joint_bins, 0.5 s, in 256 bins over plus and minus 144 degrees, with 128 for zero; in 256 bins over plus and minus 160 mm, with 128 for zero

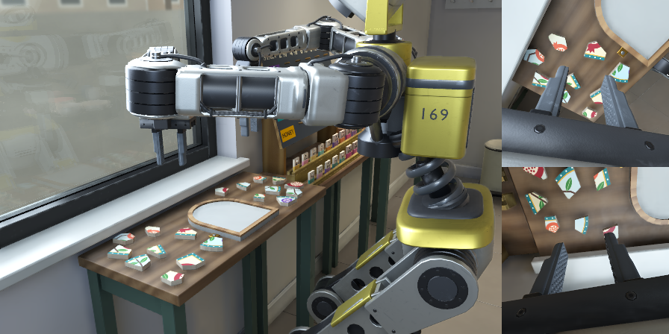R joints 105 46 -101 113 -81 86 -110, 401 -168 181, 0 0 -100, 7 100 -1, 44. L joints 95 34 -91 96 95 -91 -15, 459 125 179, 0 0 -100, -97 -22 0, 39. Torso joints 275. Base. Camera -106 953 488, 39 -86 -32, -91 -40 -3

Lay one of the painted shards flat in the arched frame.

121 121 124 119 123 121 128 102 122 127 125 122 123 134 74 90 129 128 128 128
